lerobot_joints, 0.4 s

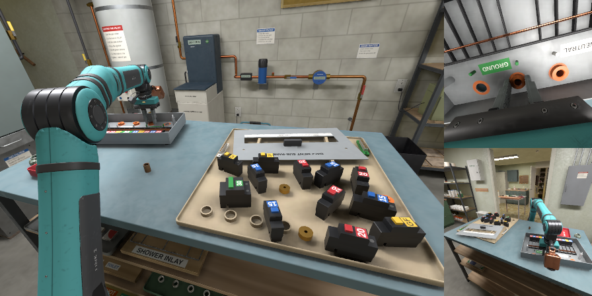R joints -44 29 66 0 85 12, 690 612 911, 0 0 -100, -54 84 0, 29. Base. Camera 191 -280 1268, 66 57 -49, 63 -78 -6
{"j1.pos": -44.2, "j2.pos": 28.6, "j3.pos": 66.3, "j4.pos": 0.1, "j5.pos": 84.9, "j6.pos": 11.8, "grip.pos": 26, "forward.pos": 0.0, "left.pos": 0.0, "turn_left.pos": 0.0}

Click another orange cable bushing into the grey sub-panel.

{"j1.pos": -44.2, "j2.pos": 28.4, "j3.pos": 66.2, "j4.pos": 0.1, "j5.pos": 85.1, "j6.pos": 11.8, "grip.pos": 40, "forward.pos": 0.1, "left.pos": 0.1, "turn_left.pos": 0.0}
